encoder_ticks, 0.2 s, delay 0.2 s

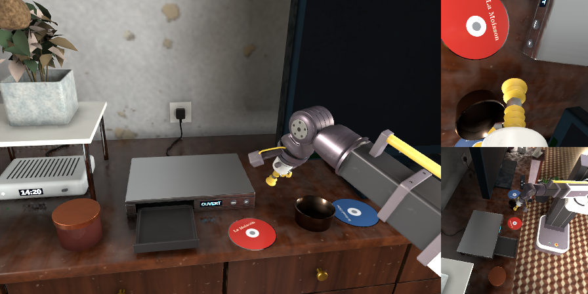R joints 57 106 60 75 -1 -79 88, 419 -569 139, 24 -39 -89, 52 -72 45, 40. Torso joints 690. Camera 614 97 550, -10 -90 -43, -100 9 3
2694,3255,60,75,2039,1148,3047,40,690

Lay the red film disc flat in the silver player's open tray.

2644,3175,83,98,2035,1031,3098,40,690
